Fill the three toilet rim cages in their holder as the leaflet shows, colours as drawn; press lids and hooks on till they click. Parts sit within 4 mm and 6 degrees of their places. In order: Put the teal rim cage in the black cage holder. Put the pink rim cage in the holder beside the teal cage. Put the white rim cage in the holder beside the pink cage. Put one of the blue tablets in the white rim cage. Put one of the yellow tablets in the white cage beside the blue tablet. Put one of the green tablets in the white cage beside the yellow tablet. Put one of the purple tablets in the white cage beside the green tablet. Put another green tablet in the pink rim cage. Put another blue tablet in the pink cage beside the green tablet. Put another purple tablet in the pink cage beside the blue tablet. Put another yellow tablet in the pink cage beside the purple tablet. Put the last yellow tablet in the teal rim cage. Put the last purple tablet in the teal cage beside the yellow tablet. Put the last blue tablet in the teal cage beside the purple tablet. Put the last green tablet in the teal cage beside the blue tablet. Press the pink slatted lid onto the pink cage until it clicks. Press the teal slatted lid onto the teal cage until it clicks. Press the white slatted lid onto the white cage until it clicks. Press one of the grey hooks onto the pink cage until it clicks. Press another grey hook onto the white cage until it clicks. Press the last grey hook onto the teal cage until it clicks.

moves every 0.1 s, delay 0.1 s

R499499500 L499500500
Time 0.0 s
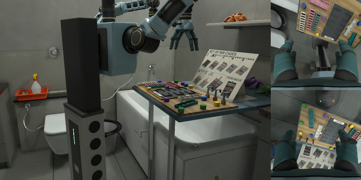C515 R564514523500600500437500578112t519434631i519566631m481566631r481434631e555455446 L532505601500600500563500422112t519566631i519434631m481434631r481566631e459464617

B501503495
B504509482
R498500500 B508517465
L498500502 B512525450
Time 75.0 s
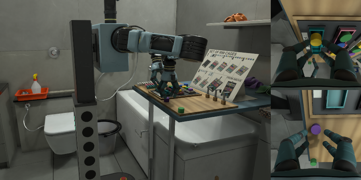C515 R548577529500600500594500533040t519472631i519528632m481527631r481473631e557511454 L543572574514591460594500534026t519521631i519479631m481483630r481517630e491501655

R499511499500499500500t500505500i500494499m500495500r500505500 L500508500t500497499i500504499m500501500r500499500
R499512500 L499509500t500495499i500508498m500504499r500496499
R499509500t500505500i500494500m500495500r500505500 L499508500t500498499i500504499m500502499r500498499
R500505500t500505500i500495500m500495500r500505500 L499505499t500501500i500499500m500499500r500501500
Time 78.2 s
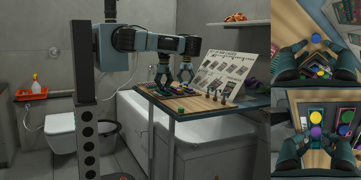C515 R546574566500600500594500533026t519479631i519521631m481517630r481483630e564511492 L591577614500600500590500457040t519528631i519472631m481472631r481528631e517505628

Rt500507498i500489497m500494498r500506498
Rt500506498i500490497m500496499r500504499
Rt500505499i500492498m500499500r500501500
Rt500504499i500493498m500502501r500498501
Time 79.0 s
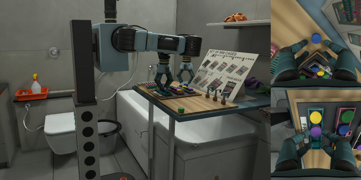C515 R546574566500600500594500533025t519480631i519521631m481515629r481485629e564511492 L591577614500600500590500457040t519528631i519472631m481472631r481528631e517505628

Rt500505499i500491498m500497499r500503499
Rt500507498i500488497m500494498r500506498
Ri500490497m500496498r500504498
Rt500504499i500494498m500501500r500499500 L499500499
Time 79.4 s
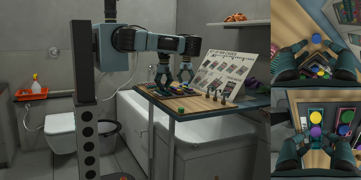C515 R546574566500600500594500533025t519480631i519520631m481513629r481488629e564511492 L591577614500600500590500457040t519528631i519472631m481472631r481528631e517505628

R499502499t500503499i500495498m500504501r500496501 L499505499
R499505499t500502500i500496499m500505502r500495502 L500511500t500495500i500506500m500505500r500495500
R499508499 L500513500
R499509499i500496499m500501500r500499500 L499512500t500495500r500495500
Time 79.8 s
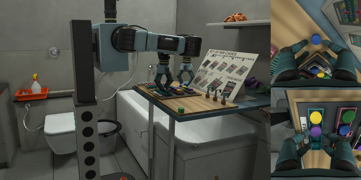C515 R546574566500600500594500533025t519479631i519521631m481515629r481485629e564511492 L591579614500600500590500457038t519527631i519473631m481473631r481527631e517506628

R499508499t500501499i500499499m500499499r500501499 L499507500t500495500i500505500m500505500r500495500
R499505500t500499500i500501500m500499499r500501499 L498503499t500497499i500505498m500504499r500496499
R499502500t500497500i500503500m500502500r500498500 L496497496500499499500t500490497i500517494m500516495r500484495
R499500499t500495500i500505500m500505500r500495500 L493492493500497500500t500483493i500527488m500525489r500475489
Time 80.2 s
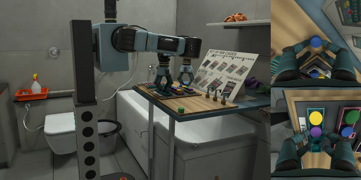C515 R546577566500600500594500533028t519478631i519522631m481515629r481485629e564512492 L591582614500600500590500457026t519521631i519479631m481480631r481521631e518508627

R500494496t500493500i500507500m500510501r500490501 L488481486500494500500t500482493i500527488m500524489r500476489
R500490492t500496500i500504500m500510501r500490501 L482472477500491500500t500483494i500525490m500513494r500487494
R502488482500502500500t500498500m500508501r500492501 L473468465500486500500t500487496i500521492m500504499r500496499e491473514
R503491472500503500500r500495501 L466470455500482500500t500489497i500517494m500501500r500499500e491474512
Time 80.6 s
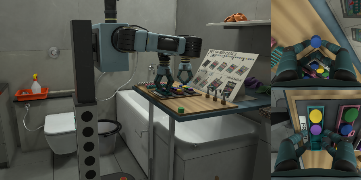C515 R547576565500600500594500533039t519472631i519528631m481523630r481477630e564511491 L588577610500600500593500463023t519520630i519481630m481494625r481506625e516504631

R506495458500504500500 L460479447500480501500t500491498i500515495m500499501r500501501e493478507
R508498447500505500500 L457489443500478501500t500493499i500512497m500497502r500503502
R509500438499506500500m500501501 L456496442499477501500t500494498i500510497m500495502r500505502
R509501433499506500500 L456498441499477501500t500495499i500508498m500493502r500507502
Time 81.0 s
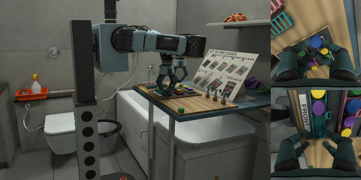C515 R549574550500600501596500528039t519472631i519528631m481527630r481473631e564510477 L574569591501600501599499488024t519520631i519480631m481492627r481508627e513496634

R510502431499506500500 L455499441499477501500t500496499i500506498m500493502r500507502
R510502430499506500500 L455499442499477501500t500497499i500505499m500494502r500506502
R509502430499507500500 L458499445499478501500
R509502430499507500500 L462500451499481501500t500495499i500508498m500501500r500499500
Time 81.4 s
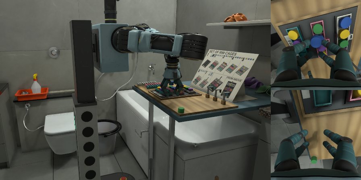C515 R552574529500600501597500522039t519472631i519528631m481528631r481473631e557509453 L561569573501600501599499512025t519521631i519479631m481485629r481515629e515493631

R510502431499507500500 L470504461499485501500t500494498i500511497m500504499r500496499
R510502432499506501500 L479508473499489501500t500493498i500512496m500505498r500495498
R509501436498506501500 L487510486i500511497m500503499r500497499
R508501442498506500500 L494510495t500495499i500509497m500500501r500501500
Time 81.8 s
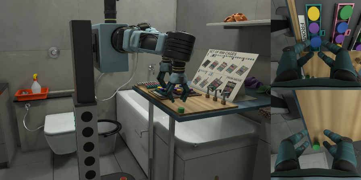C515 R556575502500600502599500514039t519472631i519528631m481528631r481473631e539507431 L549571558500600500595500532025t519520631i519480631m481488628r481512628e518492625

R506502455 L497508499i500508498m500498501
R504503468499503500500 L499505500500500500500t500496499m500497501r500503501
R502503482 Lt500496499i500506498r500503501
R500503492499501500500 Lt500497499m500497500r500503501
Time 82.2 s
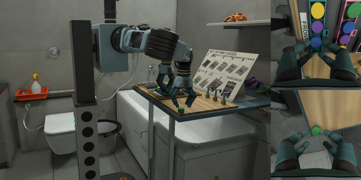C515 R558576487500600501600500509039t519472631i519528631m481528631r481473631e524505422 L549573557500600500594500533025t519520631i519479631m481486629r481514629e519493623

R499503498 L499500501i500506499m500498501
R499502500 Lt500496499i500507498m500499500r500501500
Lt500494498i500509497m500503499r500497499
Li500511497m500504499r500496499
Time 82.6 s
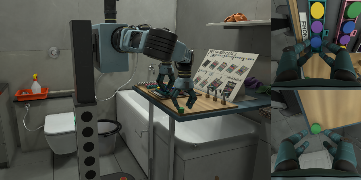C515 R558577486500600500600500508039t519472631i519528631m481528631r481473631e522505421 L549573557500600500594500533025t519521631i519479631m481484630r481516629e519494623

Lt500493498m500504499r500496499
hold
Lt500494499i500510497m500501500r500499500
Lt500495499i500509497m500499500r500501500
Lt500496499i500508498m500498501r500502501
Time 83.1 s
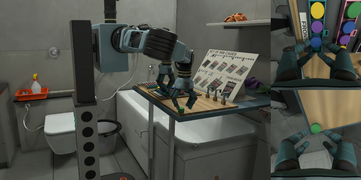C515 R558577486500600500600500508039t519472631i519528631m481528631r481473631e522505421 L549573557500600500594500533025t519520631i519480631m481488629r481512629e519494623

R498500501 Li500506498m500496501r500504501
R498500502 L499500502t500497499i500505498m500496501r500504501
Li500504499m500496501r500504501
Li500506499r500502501
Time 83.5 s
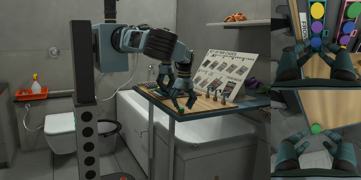C515 R558577486500600500600500508039t519472631i519528631m481528631r481473631e522505421 L549573557500600500594500533025t519521631i519479631m481485630r481515629e519494623

Lt500495499i500509498m500502500r500497500
Lt500493498i500512496m500506498r500495498
Lr500495498
Lt500494499i500510497m500502499r500498499
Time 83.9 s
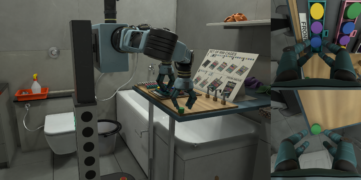C515 R558577486500600500600500508039t519472631i519528631m481528631r481473631e523505421 L549574558500600500594500533025t519520631i519480631m481485630r481514630e519494623

R499502501 L499500501t500496499i500507498m500498501r500502501
R499507500 L500503501i500506498m500496501r500504501
R499511500t500505500i500495500m500494500r500504500 L500506501t500497499i500505499m500495501r500504501
R499512500 L500509501i500504499m500496501r500504501
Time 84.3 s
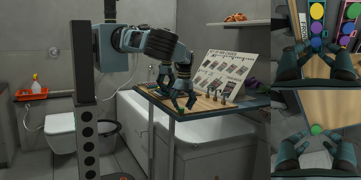C515 R558579486500600500600500508039t519472631i519528631m481528631r481473631e523505421 L549574558500600500594500533025t519521631i519480631m481486629r481515629e519494623

R499509501t500505500i500495500r500504500 L499509501t500499500i500502500m500499501r500501501
R499505501t500505500i500495500m500495500r500504500 L499507500t500500501i500501500m500503500r500498500
R498499505500499499500r500504500 Lt500502500i500498500m500501499r500500499
R497493512t500506498i500492498m500491497r500508498 Lt500504499i500496499m500498499r500502499
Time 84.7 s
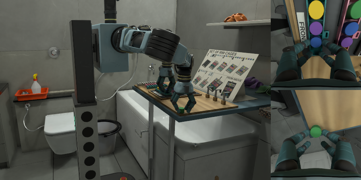C515 R558582486500600500600500508027t519479631i519522631m481521631r481478631e524506422 L549577558500600500594500533027t519522632i519479632m481485630r481516630e519495623

R496486526500497500500t500511496i500483494m500483494r500516495 L498497503t500508499i500492499m500490500r500509500
R495479541500495500500t500512495i500480492m500482492r500517493e536501520 L498492506499500499500t500505500i500494500m500489501r500510501
R494477554500493500500t500509497i500483494m500490496r500510496e548499531 L497485514497500499500t500500501i500499500m500494501r500506501
R492481563500493500500i500486496m500498500r500502500 L495478525496500499500t500497500i500502500m500497501r500503501
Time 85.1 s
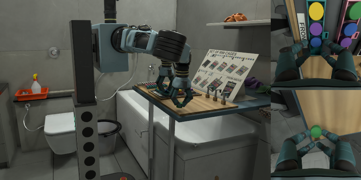C515 R558577496500600500599500512024t519481630i519521631m481506626r481492626e530506425 L549576559500600500594500533040t519528631i519472631m481477630r481523630e519495624

R491487567500492500500t500506498i500489497m500504502r500496502 L492479538494499498500r500501501
R491490569500492500500t500505499i500491498m500505503r500495503 L490487552491499497500
R490492570501492500500t500503499i500492498m500506502r500494502 L488495563489499496500e448502559
R490492570501492500500t500503500i500494498m500506502r500494502 L487500570488499496500e436507560
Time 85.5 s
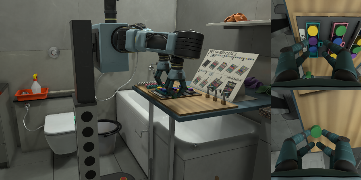C515 R555572519500600499598500521025t519481630i519521631m481509628r481489628e549506441 L547570572503600491594500534035t519525631i519474631m481475631r481525631e510492637

R490492567501492500500t500502500i500495499m500505502r500495502 L486502573488499496500e430511553
R491493562501493500500t500503500 L485502574488499496500
R493496552501494500500 L486502572488499496500
R495502539501496500500r500499500 L487502567489499496500
